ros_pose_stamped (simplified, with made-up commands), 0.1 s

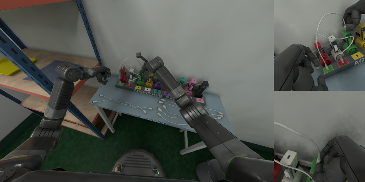R 666 4 151, 22 46 -86, 95 -29 9, 1, tips 18 36 106, 18 58 108, 6 46 63, -11 43 55, -22 42 51. L 515 208 188, 16 -34 -93, -95 21 -25, 12, tips 18 -28 106, 18 -66 108, 7 -43 75, -10 -40 66, -21 -39 60. Base. Camera 91 6 580, 65 4 -76, 5 -100 0
right_pose: {position: {x: 0.6657, y: 0.0037, z: 0.1510}, orientation: {x: -0.766, y: -0.585, z: -0.238, w: 0.122}}
right_gripper: {position: 0.0010}
right_thumb: {thumb_x: 0.0182, thumb_y: 0.0358, thumb_z: 0.1058}
right_index: {index_x: 0.0182, index_y: 0.0581, index_z: 0.1078}
right_middle: {middle_x: 0.0064, middle_y: 0.0456, middle_z: 0.0626}
right_ring: {ring_x: -0.0106, ring_y: 0.0433, ring_z: 0.0554}
right_little: {little_x: -0.0219, little_y: 0.0417, little_z: 0.0507}
left_pose: {position: {x: 0.5150, y: 0.2080, z: 0.1882}, orientation: {x: 0.598, y: -0.778, z: 0.189, w: 0.039}}
left_gripper: {position: 0.0122}
left_thumb: {thumb_x: 0.0177, thumb_y: -0.0275, thumb_z: 0.1063}
left_index: {index_x: 0.0176, index_y: -0.0663, index_z: 0.1080}
left_middle: {middle_x: 0.0065, middle_y: -0.0431, middle_z: 0.0746}
left_ring: {ring_x: -0.0095, ring_y: -0.0403, ring_z: 0.0656}
left_little: {little_x: -0.0212, little_y: -0.0390, little_z: 0.0595}
base: {forward: 0.0000, left: 0.0000, turn_left: 0.000}

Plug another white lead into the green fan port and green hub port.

right_pose: {position: {x: 0.6659, y: 0.0015, z: 0.1405}, orientation: {x: -0.771, y: -0.581, z: -0.223, w: 0.137}}
right_gripper: {position: 0.0000}
right_thumb: {thumb_x: 0.0202, thumb_y: 0.0518, thumb_z: 0.0973}
right_index: {index_x: 0.0220, index_y: 0.0416, index_z: 0.0978}
right_middle: {middle_x: 0.0064, middle_y: 0.0456, middle_z: 0.0619}
right_ring: {ring_x: -0.0100, ring_y: 0.0435, ring_z: 0.0551}
right_little: {little_x: -0.0214, little_y: 0.0417, little_z: 0.0507}
left_pose: {position: {x: 0.5155, y: 0.2080, z: 0.1878}, orientation: {x: 0.598, y: -0.778, z: 0.188, w: 0.040}}
left_gripper: {position: 0.0118}
left_thumb: {thumb_x: 0.0177, thumb_y: -0.0273, thumb_z: 0.1063}
left_ring: {ring_x: -0.0095, ring_y: -0.0403, ring_z: 0.0657}
left_little: {little_x: -0.0212, little_y: -0.0390, little_z: 0.0597}
base: {forward: -0.0002, left: 0.0000, turn_left: 0.000}
